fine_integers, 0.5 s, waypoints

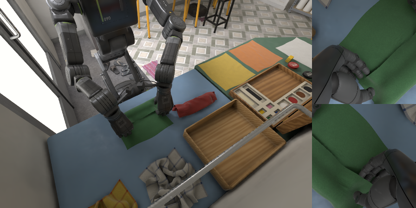R 561 -210 32, -49 0 -87, 85 21 -48, 26, tips 15 26 124, 21 67 125, 4 67 126, -12 68 121, -28 70 109. L 561 -31 31, -49 0 -87, -85 20 48, 27, tips 15 -26 125, 21 -67 126, 4 -67 126, -13 -68 121, -27 -70 109. Base. Camera 926 -244 663, -50 28 -82, 52 85 -2
56091,-21041,3172,-16998,-21060,4462,2590,1489,2629,12413,2075,6690,12533,403,6749,12551,-1237,6795,12144,-2760,6970,10919,56107,-3069,3148,17139,-20992,-4495,2668,1500,-2564,12483,2096,-6721,12583,374,-6744,12562,-1297,-6790,12123,-2728,-6989,10885,0,0,0

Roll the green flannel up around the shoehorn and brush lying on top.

59135,-21247,2804,-18078,-22402,2900,2628,1459,2564,12465,2070,6637,12570,409,6712,12586,-1235,6815,12150,-2788,6964,10920,59169,-2798,2854,18216,-22335,-2943,2760,1531,-2516,12429,2092,-6714,12585,377,-6752,12559,-1295,-6797,12120,-2720,-6997,10882,5,1,0
